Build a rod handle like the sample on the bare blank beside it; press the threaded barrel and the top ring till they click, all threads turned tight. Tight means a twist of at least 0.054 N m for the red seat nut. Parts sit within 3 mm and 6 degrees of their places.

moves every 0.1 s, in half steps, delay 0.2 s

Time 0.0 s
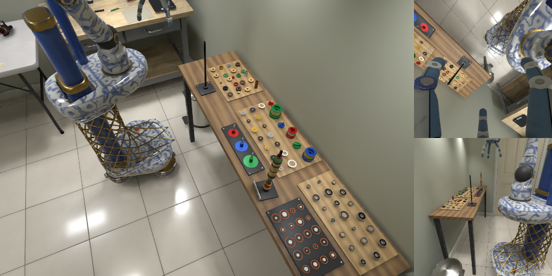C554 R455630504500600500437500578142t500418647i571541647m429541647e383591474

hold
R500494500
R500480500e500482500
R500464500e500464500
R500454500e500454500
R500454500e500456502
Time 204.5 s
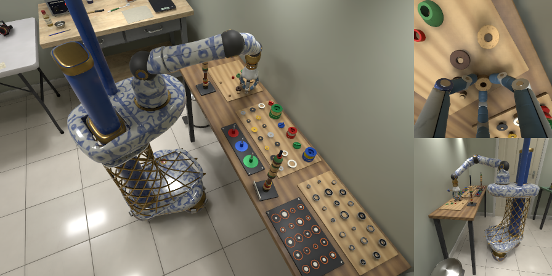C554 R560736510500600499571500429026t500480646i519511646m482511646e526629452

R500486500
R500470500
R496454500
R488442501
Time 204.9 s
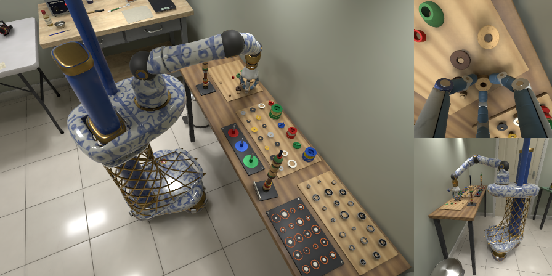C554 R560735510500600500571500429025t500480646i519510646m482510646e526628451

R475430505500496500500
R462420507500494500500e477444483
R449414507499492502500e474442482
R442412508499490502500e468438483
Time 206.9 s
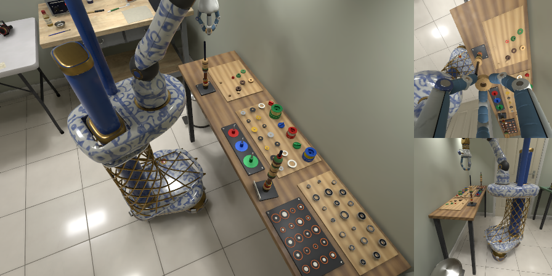C554 R505652518501600500590499456025t500480646i519510646m482511646e487578440

R501518489
R501512494
R499506497
R501502498
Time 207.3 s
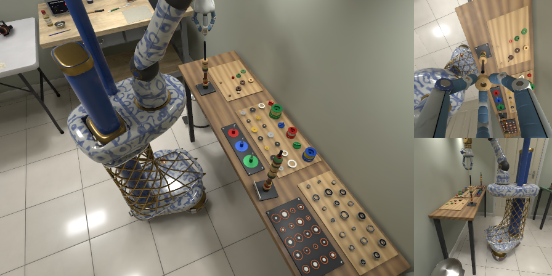C554 R502653516500600500590500457025t500480646i519510646m482511646e486578438

hold
hold
R500518500
R499534502
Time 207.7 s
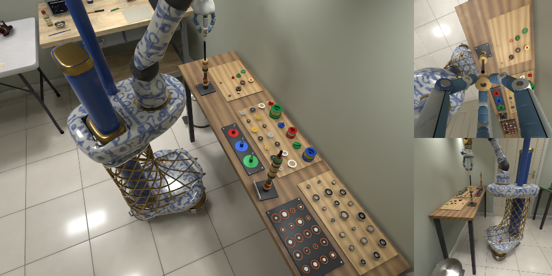C554 R502654516500600500590500457025t500480646i519510646m482511646e486578437

R499538502
R500534500
R500524500
R500516500e510506503
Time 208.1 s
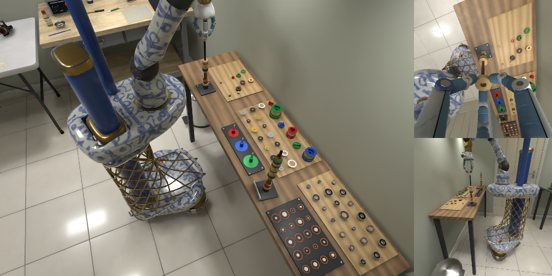C554 R502659516500600500591500457025t500480646i519510646m482511646e487578438

R500512500m512492494
R500512500
hold
R500504500
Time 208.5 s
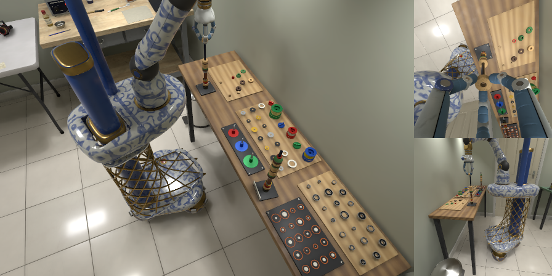C554 R502664516500600500590500457025t500480646i519510646m482510646e488579439

hold
Rt500507497i492495497m508495496
R500502500
R497512501497500496500
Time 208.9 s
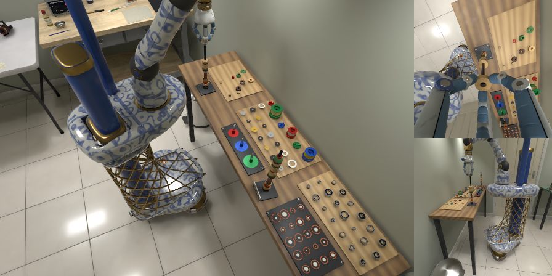C554 R502665516500600500591501457025t500480646i518510646m482510646e488579439

R496522503497500494500m509495496
R494528503495500488500
R492528503492500485500
R491526504492500480500t500508497i490493495m510494495
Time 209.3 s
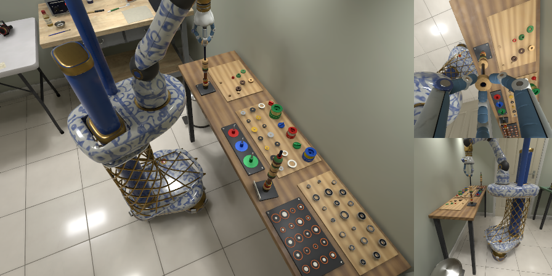C554 R502667516502600499590498457026t500480646i518511646m481510646e488578441

R491524504491500479500t500508497i489492494m512492494e479488536
R492526503490500477500t500508496i487490493m513490493e482490543
R494528503490500477500t500507497
R494532503488500476500
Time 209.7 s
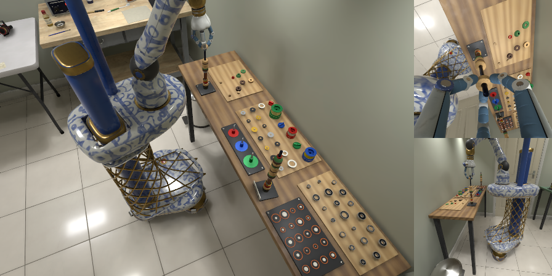C554 R501673516515599493589483458026t500482645i519512646m482512646e484576448

R495538502489500474500i486491493m514491493
R495548502491500479500
R495554502494500486500i484495493m516494493
R497546501497500492500t500505498i484496493
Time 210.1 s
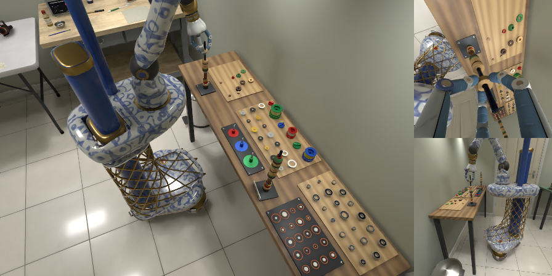C554 R501680517532594485585465460025t500483645i520509646m480510646e481575459

R498532499i483497492m516496493e523518521
R498516499t500503499i486495494m515494494e516512508
Rt500502500i491496496m509495496
Ri494496498
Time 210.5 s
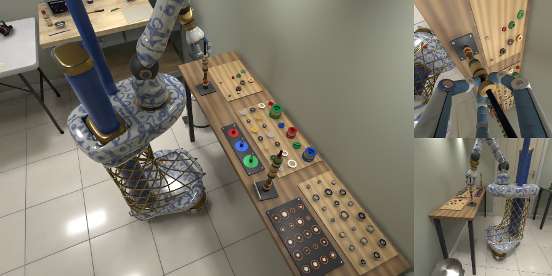C554 R500689517538591482582458461012t500489642i514507644m487507644e486579467

hold
hold
hold
hold
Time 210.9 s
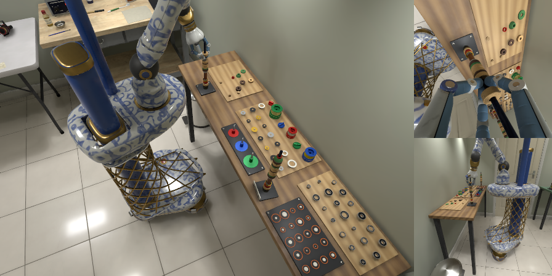C554 R500689517538591482582458461006t500492642i511505643m490505643e486579467

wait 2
R500500500m505498498
R500498500t500493502i500501500m499502500
Rt500483504i510507503m490508503
R500498500t500478505i516510504m484511504
Rt500478505i515510503m485509503
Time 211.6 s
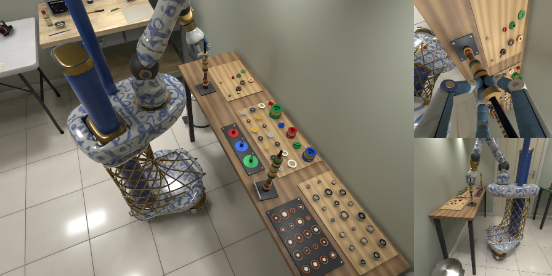C554 R500689517538591482582458461006t500491642i511505643m489504643e486579467

Ri509506501
R500500500t500496500
hold
Rt500501500
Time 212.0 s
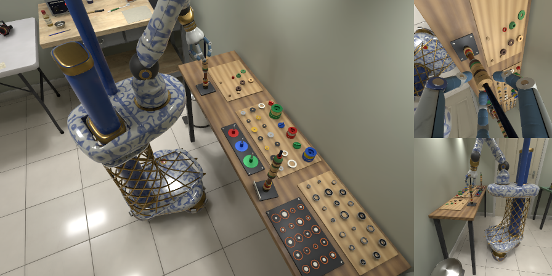C554 R500689517538591482582458461046t500468647i527515647m474515646e486579467

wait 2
Rt500498501i502501501m498502501
Rt500486504i512507504m488507504
Rt500468504i528516504m472516504
Rt500461500i537521500m463521500
Rt500466496i531518496m469518496
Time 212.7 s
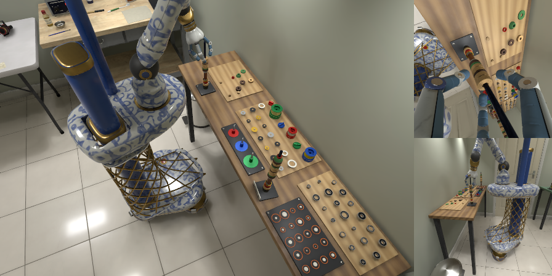C554 R500689517538591482582458461065t500459650i535520649m465520649e486579467

hold
Rt500491497
Rt500497499
hold
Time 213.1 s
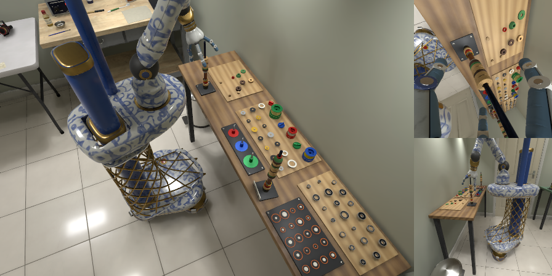C554 R500689517538591482582458461142t500421648i568539648m432539648e486579467

hold
R488498505t500511500i496497500m504498500
R475494514t500513500i491495500m509495500
R465490524500498500500t500511500i490494500m510494500
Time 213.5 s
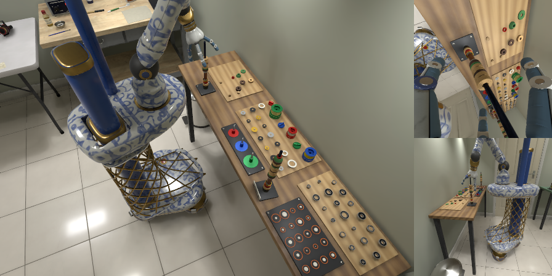C554 R500689517538591482582458461142t500418647i570541647m430541647e486579467

R463488537499496502500t500507499i491495499m509495499
R469486558500492504500t500506500i491495500m509495500e510518532
R486486578503488508500t500505500i490495500m510495500e523528537
R513494588505484512500t500505500i490494500m510494500e536536535
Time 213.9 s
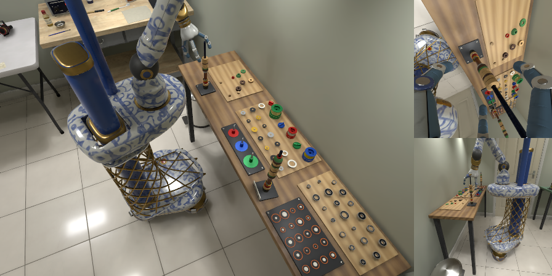C554 R493687523538591483583458463118t500433647i558533647m442534647e485579471

R538508587506478514500t500506500i490494500m510494500e546544529
R564526572506474514500t500507500i490494500m510494500e556552514
R580540553506472514500t500508500i490494499m510494499e563554501
R591548534507472517500t500508500i490494495m510494495e565556489
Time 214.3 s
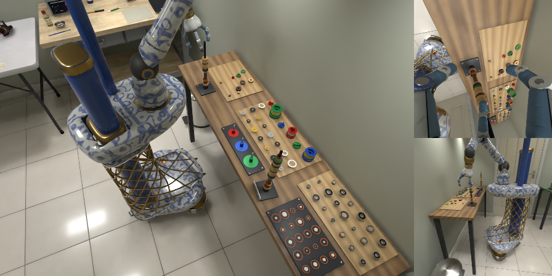C554 R497687542531594490591467474095t500440647i546527647m454527647e492587478

R595554521505472516500t500508500i490494491m510494491e565558480
R596558510503472515500t500508500i489494487m511494487e561564478
R596558507503474515500t500511496i490494491m510494491e558568480
R596556507503476515500t500512492i496498495m504498495e553572485
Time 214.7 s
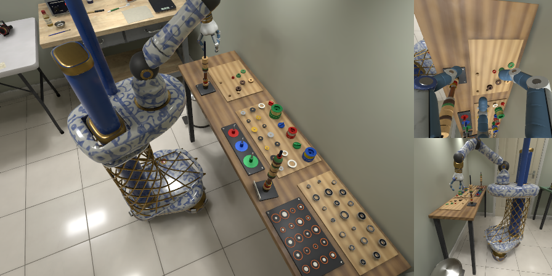C554 R515698548521598497597479492068t500450647i533519640m467519640e505599478

R595556509502476514500t500512488i497498498m503498498e547578493
R596556512502476513500t500512490i498499499m502499499e539584503
R595558513501476512500t500507497i497498499m503498499e529588513
R588558512499478511500t500500503i493496497m506496497e519588524
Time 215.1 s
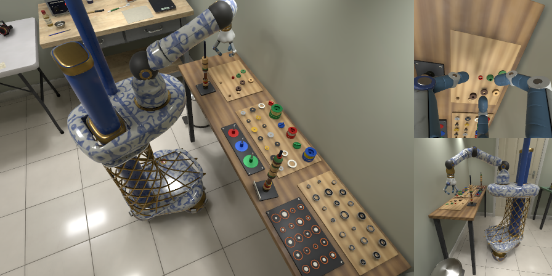C554 R532708550511599500599489507048t500464639i526515633m474515633e516615476

R578556511500482509500t500496502i499500500m501500500
R562554503500486504500t500501497m499501501
R544552494501492503500t500504496
R528542490t500504497
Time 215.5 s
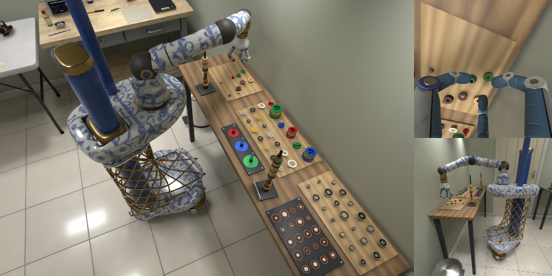C554 R552722553500600500597500523040t500467637i522513631m478513631e521634480

R517530489i498498499m503498499
R510520489i501500500m499500500
R507512495m499500500
hold
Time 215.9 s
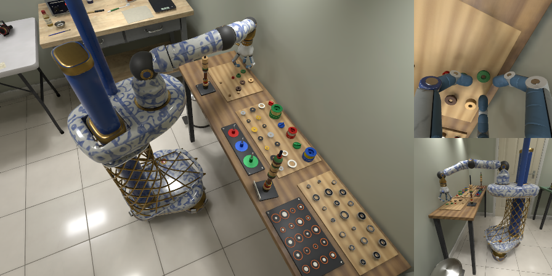C554 R557729551499600500597501526039t500471633i523514632m477514632e521642482

R500500500
hold
hold
R499516502
